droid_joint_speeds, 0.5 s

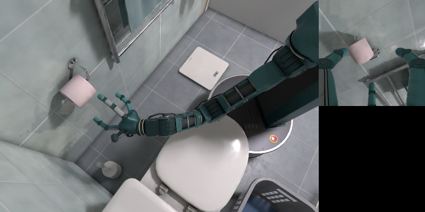R joints -18 51 75 -32 -60 89, 779 34 266, 70 -72 5, -63 -58 52, 128, tips 0 -72 153, 62 36 152, -63 36 153. Torso joints 175. Camera 632 354 988, -6 -37 -93, -99 16 1

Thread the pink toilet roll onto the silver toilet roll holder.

done
